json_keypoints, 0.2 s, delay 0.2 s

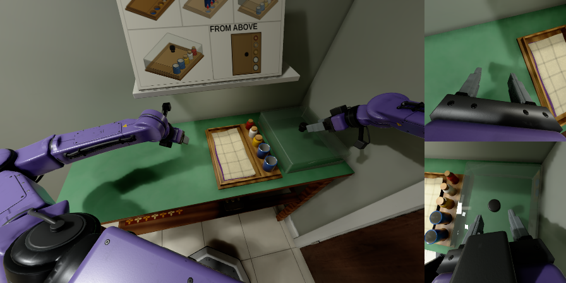R 686 -214 136, 41 45 -79, 73 -68 0, 57. L 487 295 83, 53 0 -85, 3 -100 1, 59. Base. Head 19 50. Camera 123 25 582, 61 21 -77, 33 -95 0
{"right": {"points": [636.3, -268.1, 231.4, 657.6, -188.1, 136.4, 714.1, -240.4, 136.2]}, "left": {"points": [423.1, 294.7, 184.3, 488.2, 255.6, 83.2, 485.7, 334.8, 82.0]}, "base": [0.0, 0.0, 0.000], "head": [0.331, 0.874]}

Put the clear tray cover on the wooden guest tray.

{"right": {"points": [647.6, -258.8, 225.6, 666.3, -177.7, 130.9, 725.0, -227.4, 131.2]}, "left": {"points": [399.1, 394.9, 189.0, 464.5, 355.2, 88.4, 464.0, 434.4, 88.0]}}
